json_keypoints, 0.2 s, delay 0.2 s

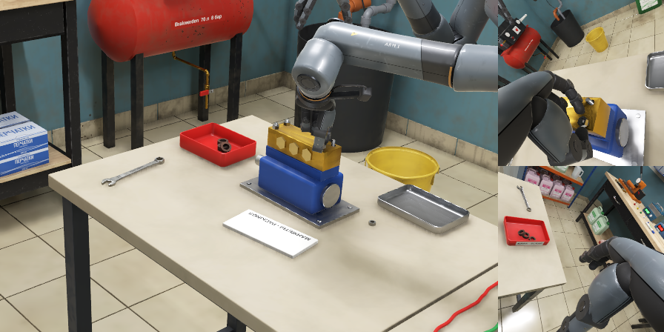R 480 -174 263, 0 0 -100, 100 0 0, 96, tips 17 -13 122, 29 106 123, 6 107 125, -18 107 121. L 503 276 144, -1 0 -100, 9 100 0, 9, tips 17 -28 108, 25 -63 109, 6 -43 71, -13 -40 63. Base. Camera 634 1745 787, 0 -90 -43, -100 -3 5
{"right": {"points": [479.9, -174.2, 383.1, 421.8, -174.3, 263.1, 537.8, -174.3, 263.1], "thumb": [16.9, -12.7, 121.9], "index": [29.1, 106.0, 123.5], "middle": [5.6, 107.0, 124.6], "ring": [-18.0, 106.8, 121.1]}, "left": {"points": [503.9, 276.2, 264.4, 504.2, 290.1, 144.4, 501.5, 261.7, 144.5], "thumb": [16.8, -28.2, 107.6], "index": [25.4, -63.2, 109.2], "middle": [5.6, -43.3, 70.6], "ring": [-13.2, -39.9, 62.9]}, "base": [0.0, 0.0, 0.000]}

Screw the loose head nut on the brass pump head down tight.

{"right": {"points": [480.0, -174.5, 382.9, 421.9, -174.5, 262.9, 537.9, -174.5, 262.9]}, "left": {"points": [504.3, 278.3, 263.6, 497.4, 291.0, 143.6, 508.9, 264.2, 143.6], "thumb": [17.6, -28.3, 107.9], "index": [25.0, -63.8, 109.2], "middle": [5.6, -43.4, 74.0], "ring": [-13.2, -40.0, 66.0]}, "base": [-0.1, 0.0, 0.000]}
